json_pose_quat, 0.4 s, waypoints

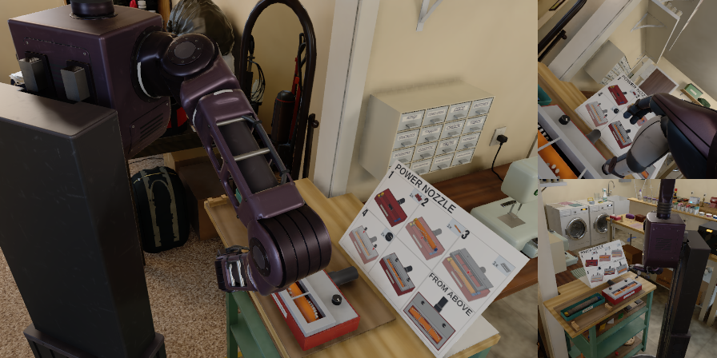R 166 -331 190, 48 -26 -84, 74 -40 54, 60, tips 13 3 105, 20 76 105, 5 76 105, -9 33 55, -18 33 50. Base. Camera -481 -496 854, 78 29 -56, 37 -93 4
{"arm": {"position": [0.166, -0.331, 0.190], "rotation": [0.242, 0.823, 0.494, 0.144], "gripper": 0.060, "thumb": [0.013, 0.003, 0.105], "index": [0.020, 0.076, 0.105], "middle": [0.005, 0.076, 0.105], "ring": [-0.009, 0.033, 0.055], "little": [-0.018, 0.033, 0.050]}, "base": [0.000, 0.000, 0.000]}

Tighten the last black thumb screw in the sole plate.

{"arm": {"position": [0.159, -0.315, 0.200], "rotation": [0.279, 0.811, 0.486, 0.167], "gripper": 0.061, "thumb": [0.012, 0.002, 0.104], "middle": [0.005, 0.075, 0.106], "ring": [-0.008, 0.034, 0.055], "little": [-0.018, 0.032, 0.050]}}
